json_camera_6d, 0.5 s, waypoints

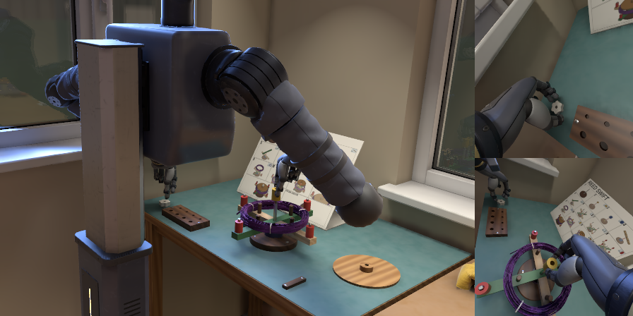R 113 91 1480, -25 93 27, -3 -29 96, 10, tips 16 29 124, 15 64 125, 7 45 63, -10 42 56, -22 42 51. L -225 111 1718, -4 96 29, -7 28 -96, 36, tips 14 -21 125, 23 -73 126, 7 -72 126, -10 -40 66, -21 -39 60. Base. Camera 658, 4 -96 -28
{"right": {"position": [0.113, 0.091, 1.480], "rotation": [-0.967, -0.233, -0.106, -0.035, -0.292, 0.956], "gripper": 0.010, "thumb": [0.016, 0.029, 0.124], "index": [0.015, 0.064, 0.125], "middle": [0.007, 0.045, 0.063], "ring": [-0.010, 0.042, 0.056], "little": [-0.022, 0.042, 0.051]}, "left": {"position": [-0.225, 0.111, 1.718], "rotation": [0.996, 0.060, -0.059, -0.074, 0.282, -0.956], "gripper": 0.036, "thumb": [0.014, -0.021, 0.125], "index": [0.023, -0.073, 0.126], "middle": [0.007, -0.072, 0.126], "ring": [-0.010, -0.040, 0.066], "little": [-0.021, -0.039, 0.060]}, "base": [0.000, 0.000, 0.000]}

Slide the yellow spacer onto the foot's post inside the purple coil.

{"right": {"position": [0.113, 0.108, 1.484], "rotation": [-0.967, -0.232, -0.106, -0.034, -0.292, 0.956], "gripper": 0.000, "thumb": [0.016, 0.040, 0.121], "index": [0.017, 0.055, 0.122], "middle": [0.007, 0.045, 0.063], "ring": [-0.010, 0.043, 0.056], "little": [-0.022, 0.041, 0.051]}, "left": {"position": [-0.225, 0.111, 1.718], "rotation": [0.996, 0.060, -0.059, -0.074, 0.282, -0.956], "gripper": 0.037, "thumb": [0.015, -0.020, 0.125], "index": [0.023, -0.072, 0.126], "middle": [0.007, -0.072, 0.126], "ring": [-0.010, -0.040, 0.066], "little": [-0.022, -0.039, 0.059]}, "base": [0.000, 0.000, 0.000]}
